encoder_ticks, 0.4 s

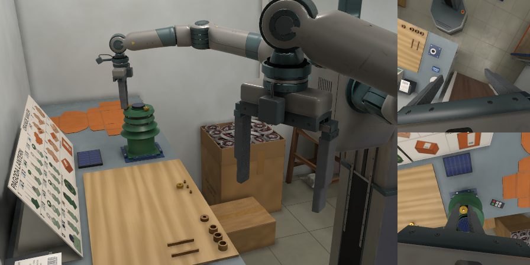R joints 101 63 -109 57 -81 85 9, 621 -683 230, 0 0 -100, -29 -96 0, 23. L joints 126 72 -100 106 -72 110 -111, 478 477 438, 0 0 -100, -54 84 0, 128. Torso joints 765. Base. Camera 748 1001 770, -24 -90 -38, -96 26 -2
3202,2766,805,2697,1128,3019,2156,23,3483,2871,916,3259,1227,3302,790,128,765,0,0,2048

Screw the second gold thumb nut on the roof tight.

3221,2764,768,2694,1149,3009,2536,0,3483,2870,916,3258,1227,3303,790,128,764,0,0,2048
